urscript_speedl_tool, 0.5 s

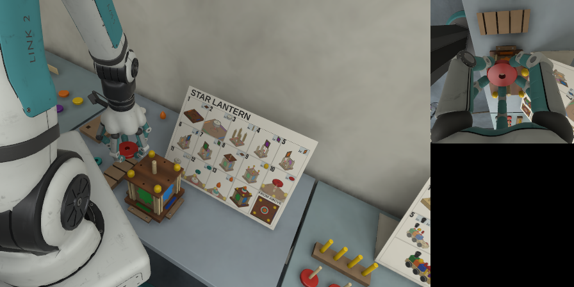R -166 562 517, -1 100 1, 100 1 8, 52, tips 0 -35 146, 33 -11 146, 20 28 146, -19 27 146, -32 -10 146. Base. Camera 755, 9 70 71, 99 -13 0

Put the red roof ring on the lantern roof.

speedl(in_tool([-0.053, 0.128, 0.000, 0.00, 0.00, 0.00]), a=5)
rq_move(195)
set_thumb([0.000, 0.000, 0.000])
set_index([0.000, 0.000, 0.000])
set_middle([0.000, 0.000, 0.000])
set_ring([0.000, 0.000, 0.000])
set_little([0.000, 0.000, 0.000])
set_base([0.000, 0.000, 0.000])
